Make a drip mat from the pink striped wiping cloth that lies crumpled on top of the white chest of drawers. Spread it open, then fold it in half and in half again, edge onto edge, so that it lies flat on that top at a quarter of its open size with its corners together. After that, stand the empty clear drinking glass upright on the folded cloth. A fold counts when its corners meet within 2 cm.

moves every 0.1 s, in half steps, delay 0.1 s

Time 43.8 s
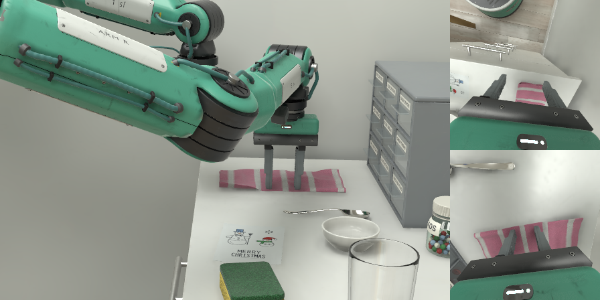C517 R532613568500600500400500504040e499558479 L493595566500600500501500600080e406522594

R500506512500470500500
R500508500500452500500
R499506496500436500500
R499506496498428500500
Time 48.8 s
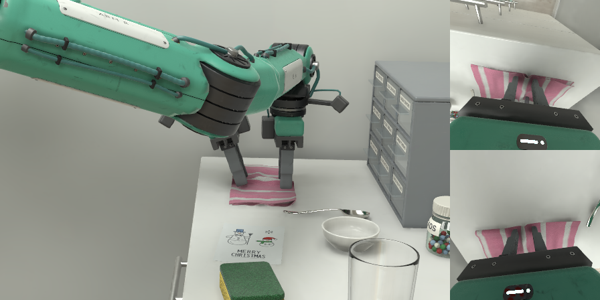C517 R533613571500600500499500400021e500552484 L514611572535594499504500600030e407536591

R496506498498500500490 L498510500500500502490
R496506498498500500490 L496510498500502500490
R498508498500500500495 L496510500500500500493
R498508498500500500495 L496510500500500502494
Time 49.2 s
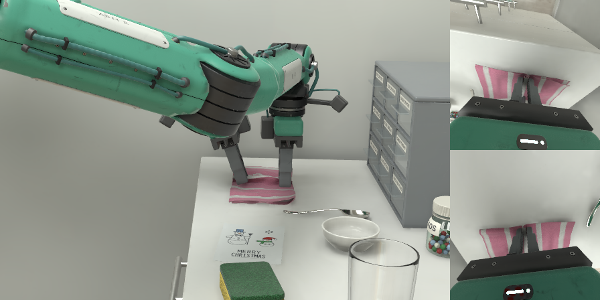C517 R532613571500600500499500400005e500552484 L515611572535594499504500600008e407536590

hold
hold
hold
R498508498500500500490
R498504500 L496506500
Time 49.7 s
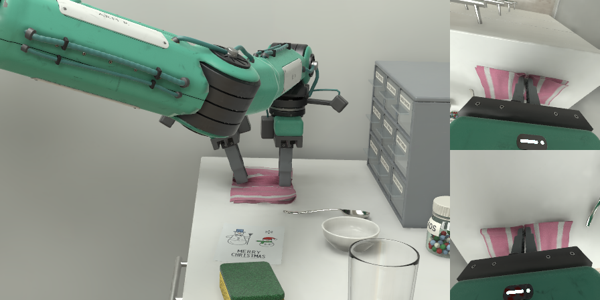C517 R532613571500600500499500400005e500552484 L515611572534594499504500600007e407536590

R499486506500498500500 L498490504500498500500
R500464512502496500500 L497466510502498500500
R500430520506496499500 L498432516506496501500
R499408526508496499500 L497408522508494499500
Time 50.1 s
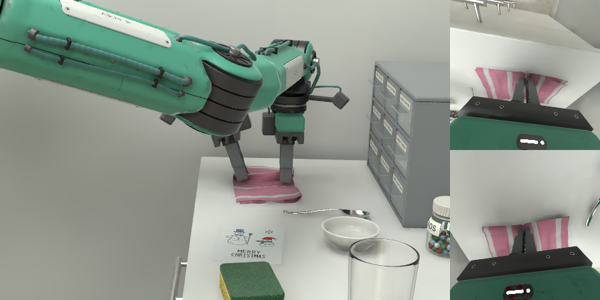C517 R533610573500600501501501400003e501551484 L515609574534594500503499600007e407534591

R501404536512494500500 L498404534512494500500
R502414551518494500500e498456530 L502414549516494500500
R504438565524496499500 L504438563524496499500
R507456573531498498500 L505456571530498500500
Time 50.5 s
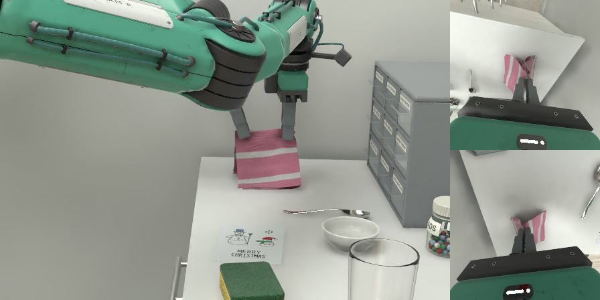C517 R533591580500600510505510401003e502542487 L515590581534593510499490599007e406522594

R504474561526500499500 L503474559526500501500
R503482541518500498500 L501482540518500500500
R500492520510500499500 L500492520
hold
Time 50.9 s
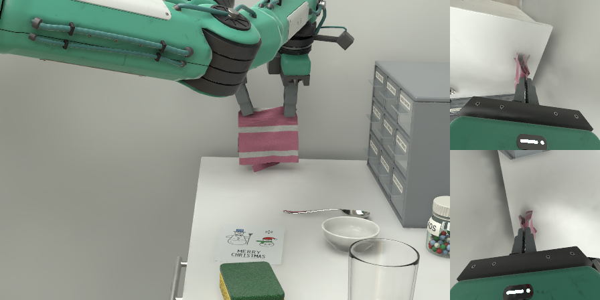C517 R535585593500596527505527404003e500540492 L517584593534590527498472596004e407516593

R498498500 L496498500
hold
hold
hold
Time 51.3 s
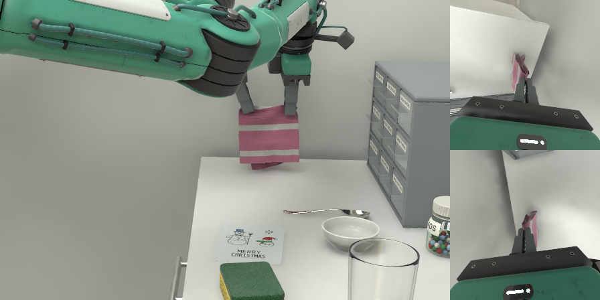C517 R535584594500596529505529404003e500540492 L517583594534590528498472596004e407516593

hold
L494498499
hold
hold
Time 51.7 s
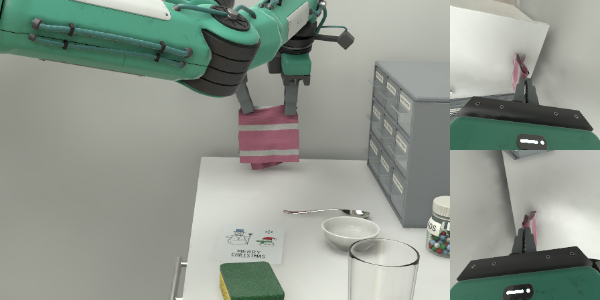C517 R535584594500596529505529404003e500540492 L517583594534590527498472596004e407516593

hold
hold
hold
hold
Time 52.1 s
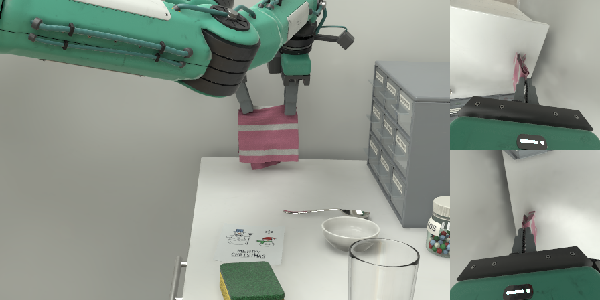C517 R535584594500596529505529404003e500540492 L517583594534590527498472596004e407516593

hold
hold
hold
hold
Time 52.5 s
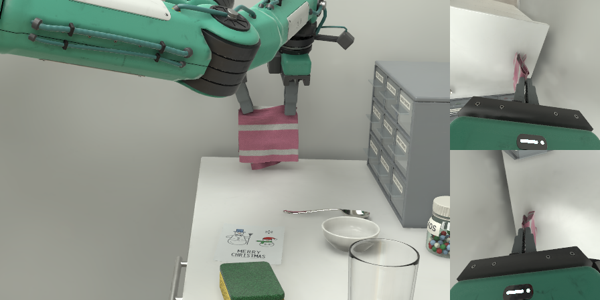C517 R535584594500596529505529404003e500540492 L517583594534590527498472596004e407516593

hold
hold
R498500498 L496500498502500500500
R497510494 L495510493
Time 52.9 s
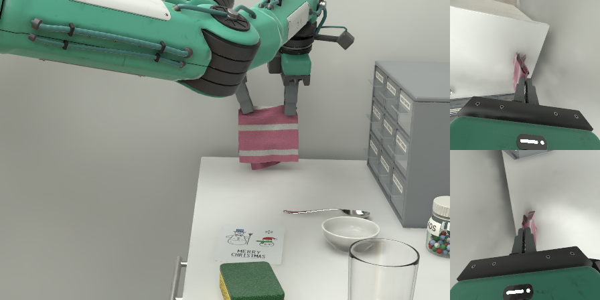C517 R535584594500596529505529404003e500540492 L517583594534590527498472596004e407516593

R498522486502500498500 L496522485502500500500
R498528466506500499500 L496528467504500499500
R499528447508500499500 L496528449508500499500
R498526437508500501500 L496524439508500501500
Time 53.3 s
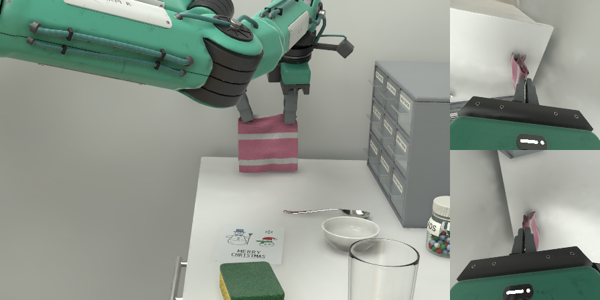C517 R535589591500595530505530405003e502544487 L517588591535589529498470595004e408517592

R496524437508500501500 L496524437508500501500
R495528441508500501500 L495528443508500501500
R497534445510500499500 L495532445510500499500
R496540449510500499500 L496536449510500499500
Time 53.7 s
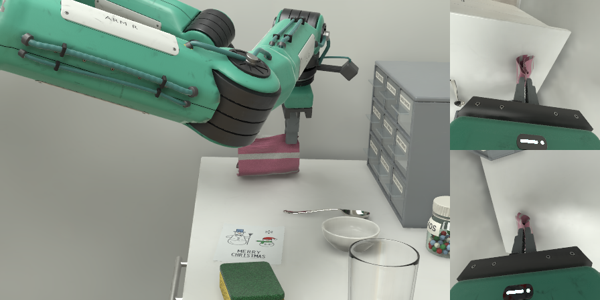C517 R535594578500593536505536407003e506552470 L517594578534587535498464593004e412519586

R496542451512500501500 L496540451510500499500
R496546453512500501500 L496544455510500499500
R497548459510500499500 L495546459510500501500
R498538471506500499500 L496536471508500501500
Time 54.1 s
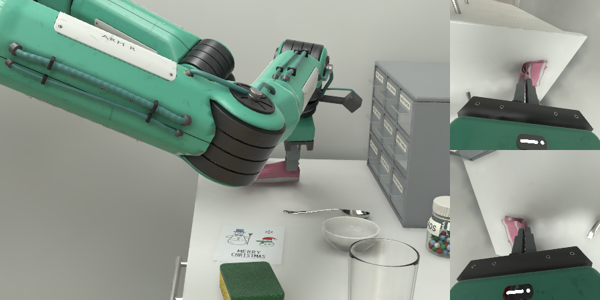C517 R535604567500590543505543410003e506559455 L516603567535584541498457590004e417524578

R496524481504500500500 L496524481
R497510492 L497510494502500498500
L496502498
hold
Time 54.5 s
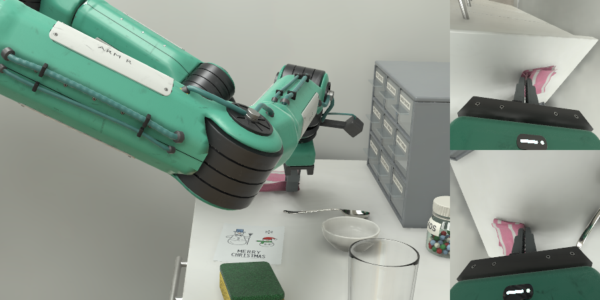C517 R535610562500588547505546412003e505562449 L516609562534583545498453588004e419527573

hold
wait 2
L496498500500500500520
hold
L498496502
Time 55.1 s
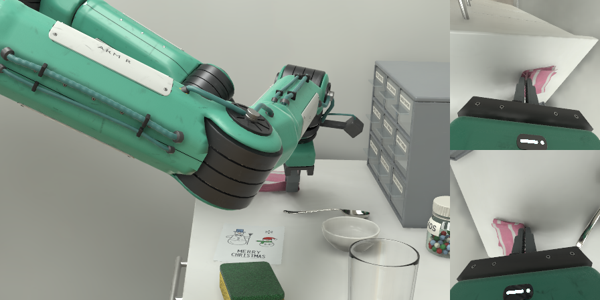C517 R535610562500589546505546412003e505562449 L516609562535582545498453588008e419527573

hold
hold
L496496500
L492482499
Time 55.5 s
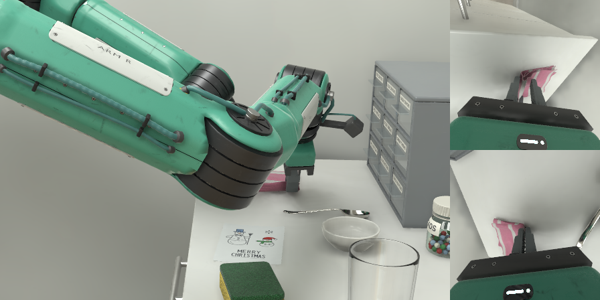C517 R535610562500589546505546411003e505562449 L516609562534582545498453588024e419527573

L484458498
L482452514492498499500
L490466545478492497500
L501484575468490498500
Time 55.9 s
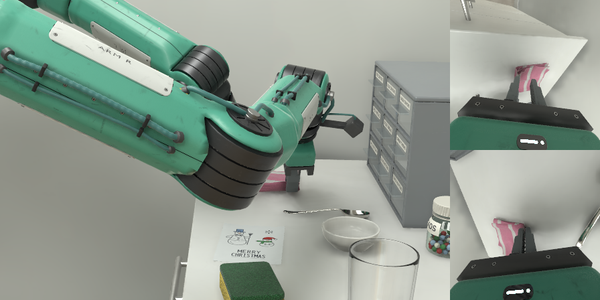C517 R535610562500589546505546412003e505562449 L514602564535584542497457590024e417522577

L505496585464490498500
L507498588464488496500
L507496586464488496500
L505500571470490496500
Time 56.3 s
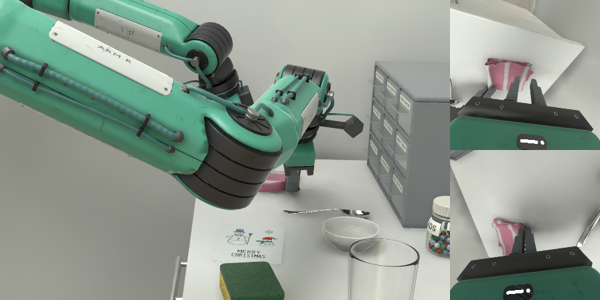C517 R535610562500589546505546411003e505562449 L516601583533592521488482598024e410525589

L502508551480494498500
L501510524490496499500
L499504510498498498500
hold
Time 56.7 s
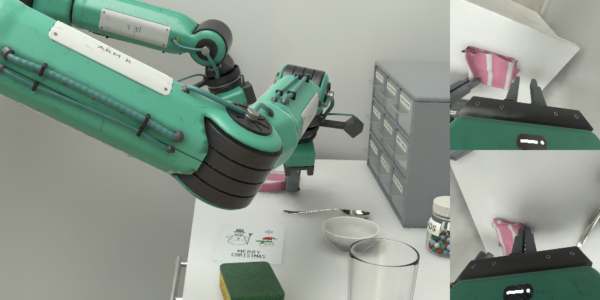C517 R535610562500589546505546411003e505562448 L517603592534593510483495598024e407530592

hold
L496496500500500500500
L500508500
L508526499
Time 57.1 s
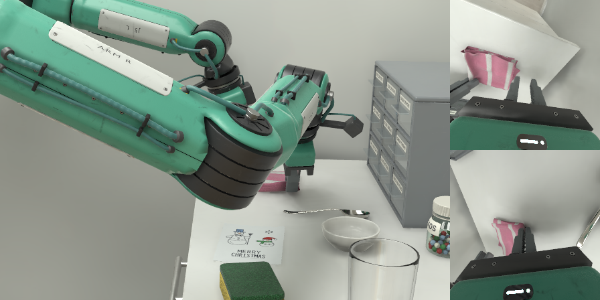C517 R535610562500589546505546411003e505562449 L517603592534593511483495598024e407530592

L510536499
L508532499
L502526500
R496496500502498498500 L498518498
